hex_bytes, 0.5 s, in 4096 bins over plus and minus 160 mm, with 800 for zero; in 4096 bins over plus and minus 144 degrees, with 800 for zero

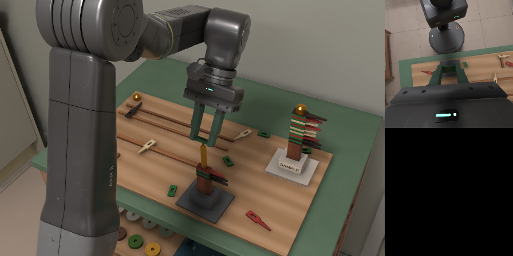R -4 617 670, -26 88 -40, -84 0 54, 32. Base. Camera 1655, -3 66 75, 100 4 0

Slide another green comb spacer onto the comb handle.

7F57FC812800800800FFA800800800
